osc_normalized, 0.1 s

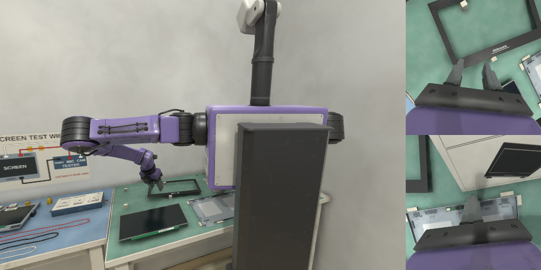R 397 54 29, 37 13 -92, 32 -95 0, 0. L 364 400 75, 39 -16 -91, -37 -93 0, 44. Base. Camera -531 214 538, 98 -6 -21, -6 -100 1

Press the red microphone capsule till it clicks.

[0.000, 0.000, -0.020, 0.000, 0.000, 0.000, 1.00, 0.000, 0.000, 0.000, 0.000, 0.000, 0.000, 0.06, 0.000, 0.000, 0.000]
